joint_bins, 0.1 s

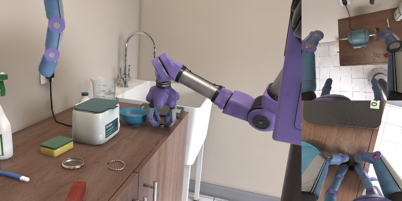R joints 15 25 99 136 135 -27, 566 -488 22, 11 -32 -94, -89 39 -24, 30, tips 0 -25 177, 23 0 176, 2 25 177, -26 -3 177. L joints 21 120 133 -105 83 -28, 471 416 425, 49 18 -85, 64 -74 21, 195, tips 0 110 179, 110 0 179, 0 -110 179, -110 0 179. Camera 95 673 442, 40 -88 -26, -90 -43 5

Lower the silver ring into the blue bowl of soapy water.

131 130 131 122 139 120 38 128 128 128 128 128 128 128 128 128 128 128 128 128 128 128 128 128 128 255 128 128 128 128 128 128 128 128 128 128 128 128
